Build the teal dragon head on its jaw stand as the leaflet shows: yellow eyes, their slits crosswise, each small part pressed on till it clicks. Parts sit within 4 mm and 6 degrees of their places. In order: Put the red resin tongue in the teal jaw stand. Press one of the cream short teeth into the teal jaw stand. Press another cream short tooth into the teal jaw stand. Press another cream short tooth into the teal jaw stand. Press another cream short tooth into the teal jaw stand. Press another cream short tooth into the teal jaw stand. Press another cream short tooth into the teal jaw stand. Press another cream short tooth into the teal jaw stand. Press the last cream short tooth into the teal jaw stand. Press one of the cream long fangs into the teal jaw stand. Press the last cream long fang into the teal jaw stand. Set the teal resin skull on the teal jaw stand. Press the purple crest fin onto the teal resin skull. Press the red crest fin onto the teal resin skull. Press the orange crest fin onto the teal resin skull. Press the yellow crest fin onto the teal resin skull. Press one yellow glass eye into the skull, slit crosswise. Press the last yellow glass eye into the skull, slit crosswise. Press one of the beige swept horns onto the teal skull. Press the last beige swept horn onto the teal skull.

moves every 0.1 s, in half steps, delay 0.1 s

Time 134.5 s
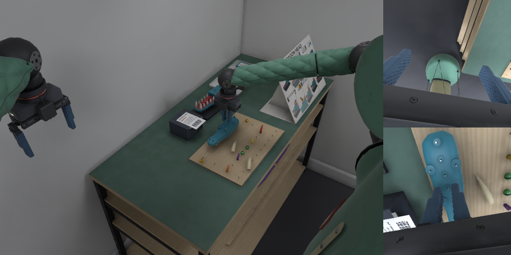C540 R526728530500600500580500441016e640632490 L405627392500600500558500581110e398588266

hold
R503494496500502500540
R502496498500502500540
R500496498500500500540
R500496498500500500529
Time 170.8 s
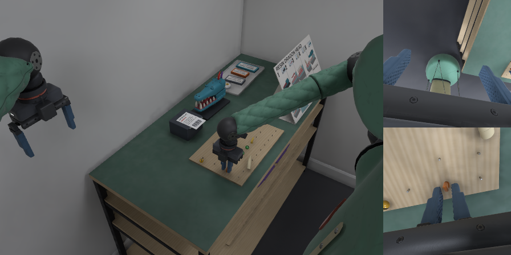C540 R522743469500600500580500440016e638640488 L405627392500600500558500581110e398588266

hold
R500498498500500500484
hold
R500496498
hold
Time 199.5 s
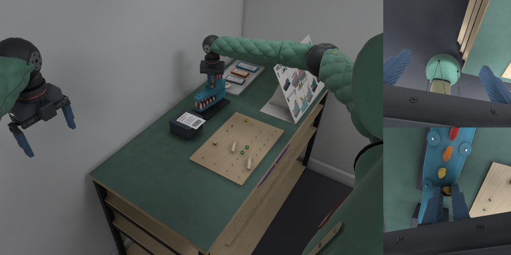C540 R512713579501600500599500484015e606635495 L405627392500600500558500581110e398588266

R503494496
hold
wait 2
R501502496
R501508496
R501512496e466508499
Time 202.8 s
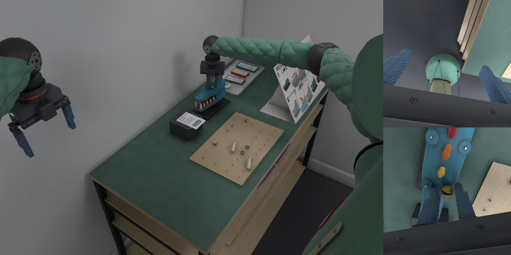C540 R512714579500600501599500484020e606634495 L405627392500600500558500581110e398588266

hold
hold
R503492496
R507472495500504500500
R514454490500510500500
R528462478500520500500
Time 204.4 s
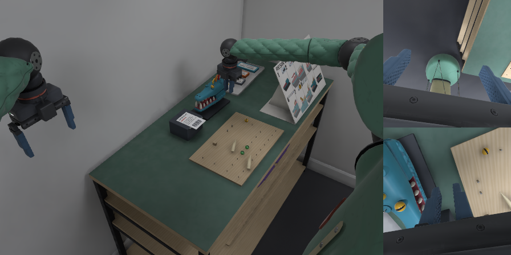C540 R532713565500600500567500426020e633630492 L405627392500600500558500581110e398588266

R528514478500534500500
R527514480500534500500
R527514482500534500500
R525516480500534500500
R525518480500534500500
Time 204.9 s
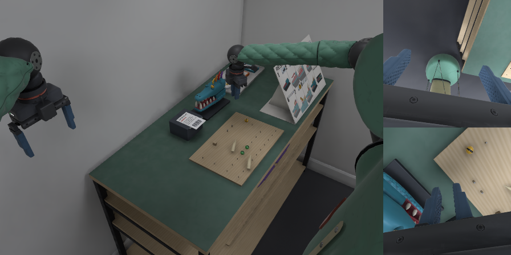C540 R539719560501600500539500408020e641629490 L405627392500600500558500581110e398588266

R525518480500534500500
R525522480500534500500
R525522482500534502500
R525524482500534502500
R525528482500534500500
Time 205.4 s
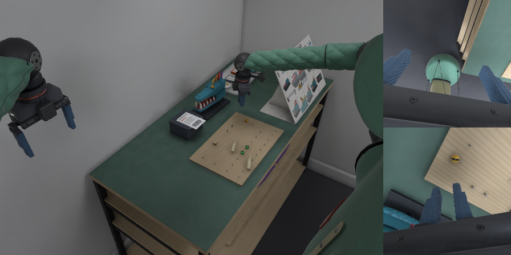C540 R546725556500600500510500400020e646629488 L405627392500600500558500581110e398588266

R523530481500536500500e494508501
R523534481500534500500e494508501
R523536483500532500500
R519542485500528500500
R512538490500520500500
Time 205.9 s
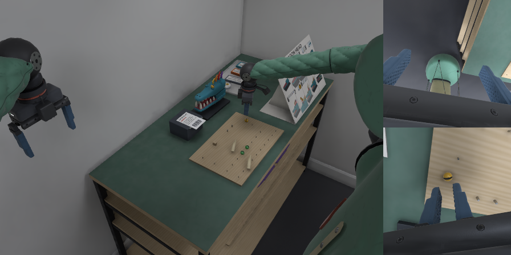C540 R552737551500600500475500403020e650630487 L405627392500600500558500581110e398588266

R507522493500512500500
hold
R500494498
hold
hold
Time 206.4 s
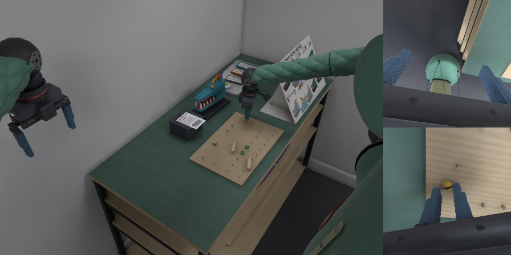C540 R553740551500600500470500405020e649631487 L405627392500600500558500581110e398588266

hold
R498510498500498500505
R498522498500496500500
R498524498
R500520498
hold
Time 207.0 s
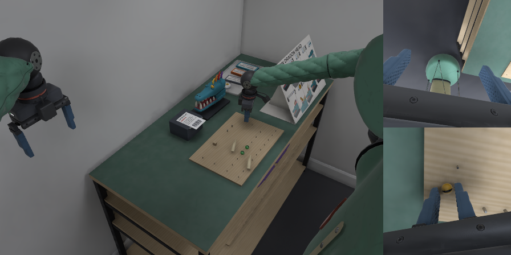C540 R552744551500600500472500404025e648633487 L405627392500600500558500581110e398588266

hold
R500494498
R500496498
hold
hold
hold
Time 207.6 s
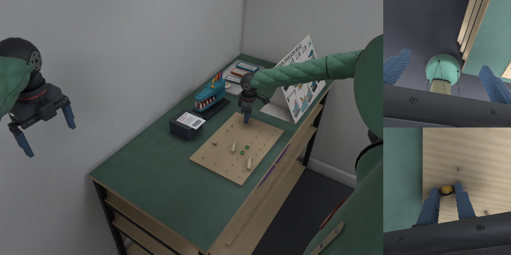C540 R552746551500600500472500404025e647634487 L405627392500600500558500581110e398588266

R500496498502500500475
hold
R501496496500500500500
hold
R500492498
R498470500500496500500
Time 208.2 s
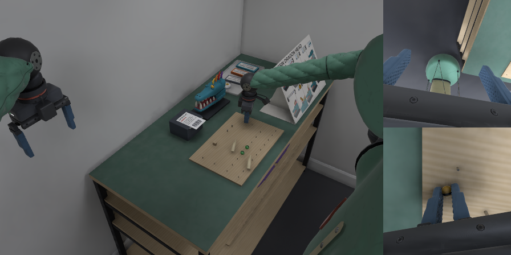C540 R552746551500600500472500404015e647634487 L405627392500600500558500581110e398588266

R493446503500490500500
R482426509500480500500
R471418518500472500500
R466424523500468500500e461496514
R462432524500464500500
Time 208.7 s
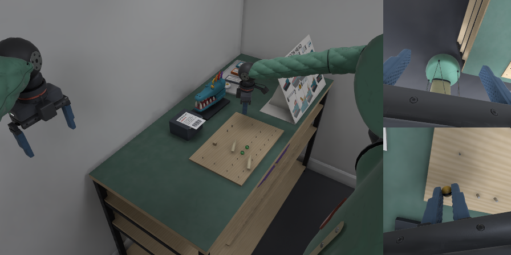C540 R548730554500600500489500401015e646629488 L405627392500600500558500581110e398588266

R459442526500464500500
R459446526500466500500
R459450526502466500500
R455452527502464500500
R455456529500464498500
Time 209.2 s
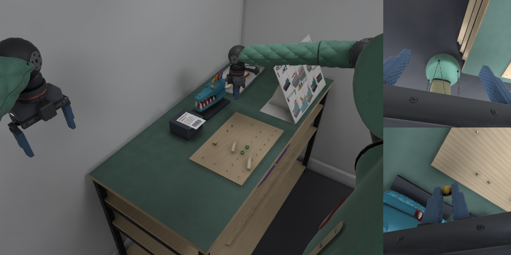C540 R536715563500600500523500403015e637629491 L405627392500600500558500581110e398588266

R453458529500466498500
R453462531502466500500
R450466533502466500500e417506513
R446470536502464500500e405504513
R441472539502464500500
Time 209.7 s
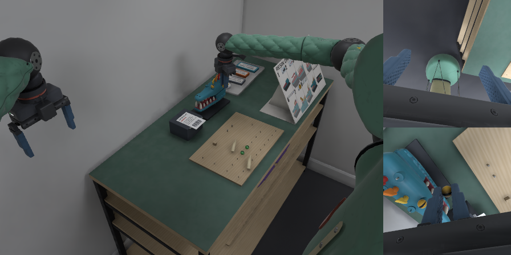C540 R522706572500600500554499416015e620630494 L405627392500600500558500581110e398588266

R435482542502466500500
R435494542502468500500
R448510532502474498500
R469522519502484498500
R487516508502492500500
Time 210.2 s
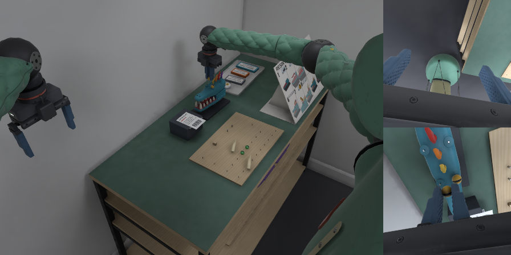C540 R508705583501600500575499434015e600632495 L405627392500600500558500581110e398588266

hold
R503496496
hold
hold
hold
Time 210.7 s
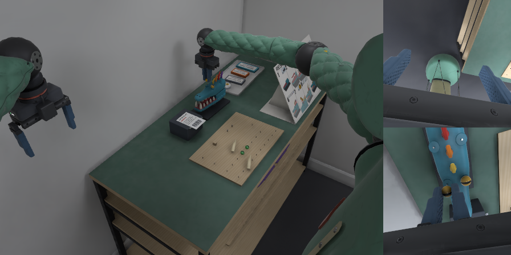C540 R506707584500600500577500437015e596633495 L405627392500600500558500581110e398587266

hold
R501498496
hold
hold
hold
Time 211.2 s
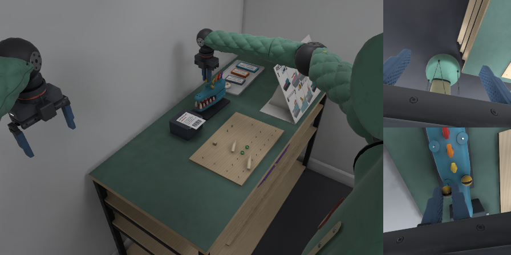C540 R505708584501600500577500437015e596633495 L405627392500600500558500581110e398588266

hold
R501506496500490500500
R501516496500482500500
R501514496500488500500
R501506496
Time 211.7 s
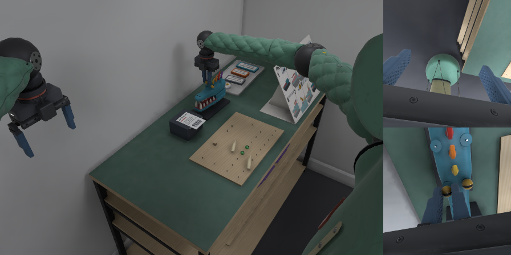C540 R506711584501600500582499443015e595635494 L405627392500600500558500581110e398588266

R501502496
R501500496
R501500496
R501502496
hold
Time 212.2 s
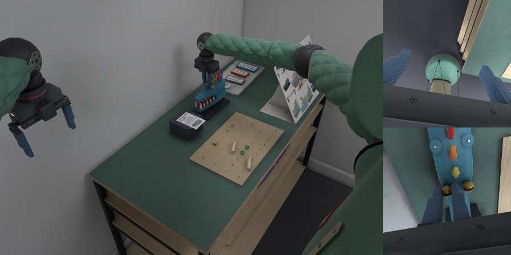C540 R506713584501600500582500443015e595635494 L405627392500600500558500581110e398588266

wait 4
R503494496
hold
R501494496
hold
hold
R501502496
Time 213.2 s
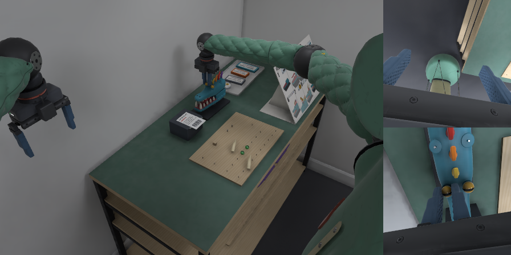C540 R506713584501600500582500443015e595635494 L405627392500600500558500581110e398588266

R503510496
R503512496
R505516497
hold
hold
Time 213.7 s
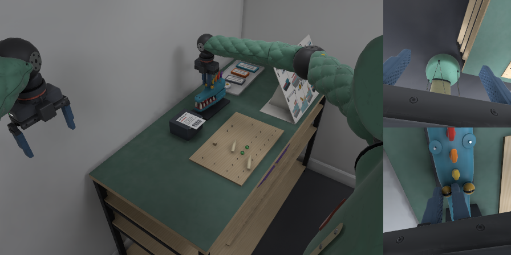C540 R505714584500600501582500443015e594636494 L405627392500600500558500581110e398588266

R504508499
R504502499
R504496499
R505492497
R503492496
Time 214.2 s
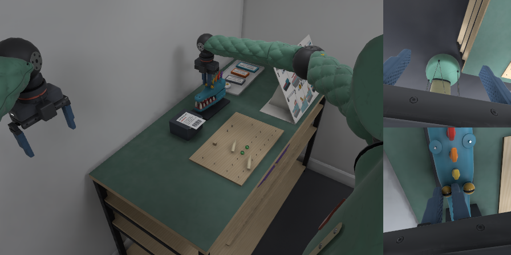C540 R506714584500600500582500443015e595636494 L405627393500600500558500581110e398588266

hold
hold
hold
R501490494
hold
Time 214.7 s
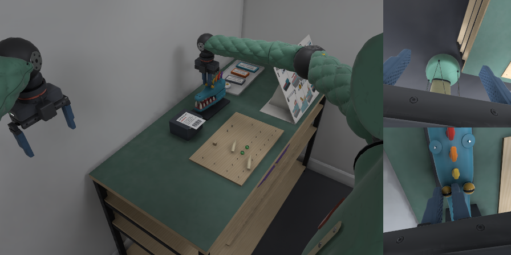C540 R506713584500600500582500443015e595636494 L405627392500600500558500581110e398588266

hold
hold
R501492496500500500510
R501492496500500500505
hold
hold
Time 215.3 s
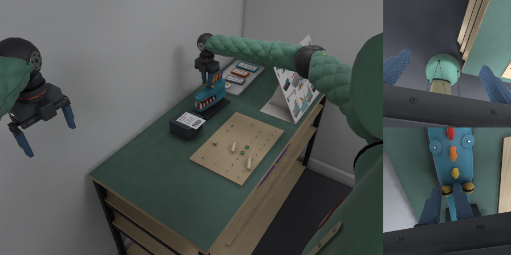C540 R506713584500600500582500443020e596636494 L405627392500600500558500581110e398587266

hold
hold
R503492494
R509474483500498502500e491492503
R515458466497496504500
